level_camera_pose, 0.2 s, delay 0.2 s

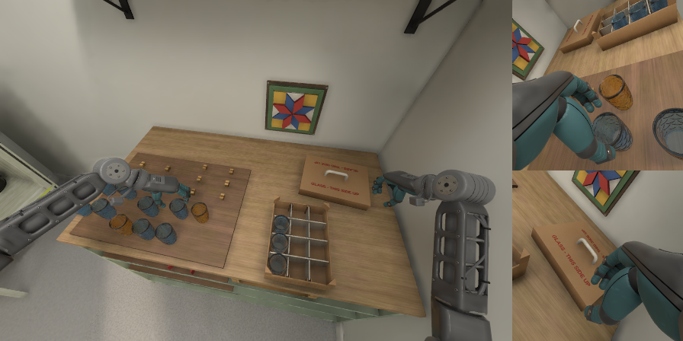R 413 539 341, 0 100 0, -17 0 99, 34, tips 15 22 124, 23 71 125, 6 71 125, -10 41 67. L -290 599 359, 0 100 0, -95 0 -32, 63, tips 15 -7 125, 24 -85 125, 7 -85 125, -10 -40 66. Base. Camera 1574, 0 76 64, 100 0 0
R603635335500600500483500599034t500500500i500500500m500500500r500500500 L427650340500600500405500468063t500500500i500500500m500500500r500500500 B500500500

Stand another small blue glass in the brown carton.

L428656340500600500405500468051t500494500i500508500m500508500
